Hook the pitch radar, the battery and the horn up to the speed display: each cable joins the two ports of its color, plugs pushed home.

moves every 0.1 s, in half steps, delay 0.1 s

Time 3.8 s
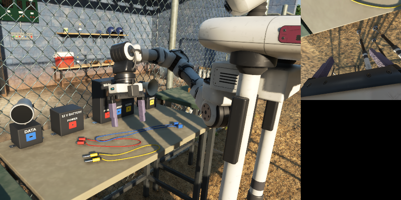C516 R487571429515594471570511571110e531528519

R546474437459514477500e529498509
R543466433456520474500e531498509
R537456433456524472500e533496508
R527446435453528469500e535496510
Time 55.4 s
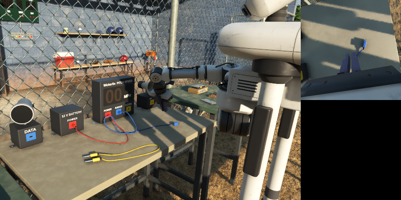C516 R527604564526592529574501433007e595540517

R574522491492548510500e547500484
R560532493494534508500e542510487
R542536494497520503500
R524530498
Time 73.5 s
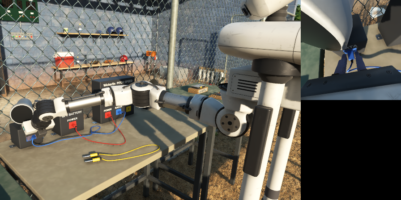C516 R378612482448571548567499574026e494557477

R503494497
R509484494
R517468485
R526450479
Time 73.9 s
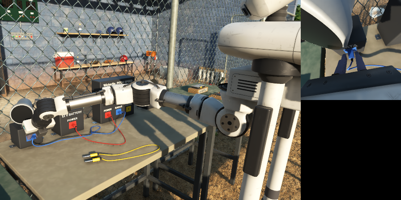C516 R379610481448571548567499574026e495556478

R542442471498492499500e530456536
R563450465494478493500e550450558
R578468468493464487500e568458573
R588492472490452484500e576476580
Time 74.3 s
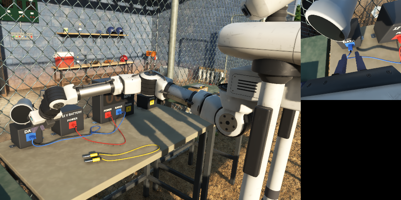C516 R390599474446574540559500581026e502548486

R592508472489446480500e579490577
R594514472490444478500e577500567
R594514470494442477500e570504555
R592514471497442478500e563508546
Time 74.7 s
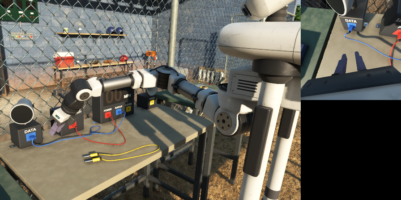C516 R409600468446583514524499597026e518544502

R594514472497442478500e555508538
R594514472498442476500e549508531
R594516470502444477500
R594520470505446478500
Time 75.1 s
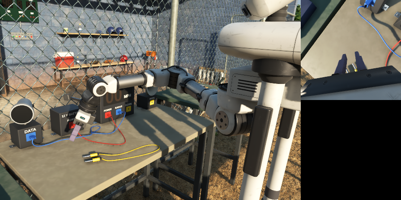C516 R429602462459591493482500598026e531545510

R582528475504456483500
R562536482501470489500e522514513
R538536488500484494500
R521528495
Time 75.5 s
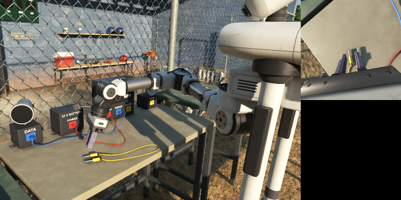C516 R445609457472595486455500589026e537548514

R510518498
R504508499
hold
hold
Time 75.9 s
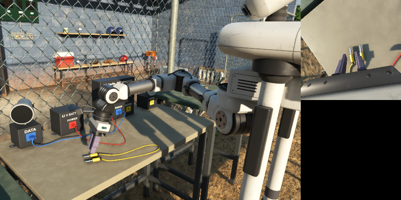C516 R447612457473595485454501589026e538550515

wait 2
R505506503498502507500
R511516503494502516500
R518528506488502526500
R518534508485504531500e577554528
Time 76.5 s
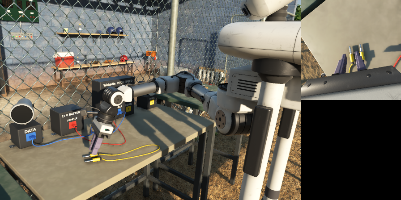C516 R448614457465592483455500589026e542552516

R514534505488502526500e563548519
R506528500490500519500
R502522500495500512500
R502514501498500507500
